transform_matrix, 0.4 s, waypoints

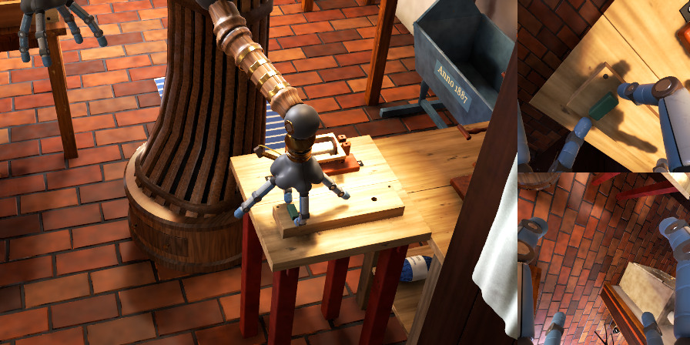R 570 44 329, 9 39 -92, 84 47 28, 195, tips 0 -110 179, 109 0 179, 0 109 179, -109 0 179. L 439 709 57, 0 0 -100, -60 -80 0, 62, tips 0 40 179, 146 0 158, 0 -41 179, -143 0 160. Camera 1533 1362 1312, -61 -43 -67, -60 80 4
right matrix: -0.535 0.840 0.087 0.570 0.796 0.467 0.387 0.044 0.284 0.276 -0.918 0.329; gripper: 0.195; thumb: 0.000 -0.110 0.179; index: 0.109 0.000 0.179; middle: 0.000 0.109 0.179; ring: -0.109 0.000 0.179
left matrix: 0.799 -0.602 -0.001 0.439 -0.602 -0.799 0.001 0.709 -0.001 -0.001 -1.000 0.057; gripper: 0.062; thumb: 0.000 0.040 0.179; index: 0.146 0.000 0.158; middle: 0.000 -0.041 0.179; ring: -0.143 0.000 0.160

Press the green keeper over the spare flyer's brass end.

right matrix: -0.533 0.841 0.088 0.570 0.797 0.464 0.386 0.044 0.284 0.276 -0.918 0.329
left matrix: 0.799 -0.602 -0.001 0.439 -0.602 -0.799 0.001 0.708 -0.001 0.000 -1.000 0.058; gripper: 0.048; thumb: 0.000 0.033 0.179; index: 0.146 0.000 0.157; middle: 0.000 -0.033 0.179; ring: -0.146 0.000 0.157
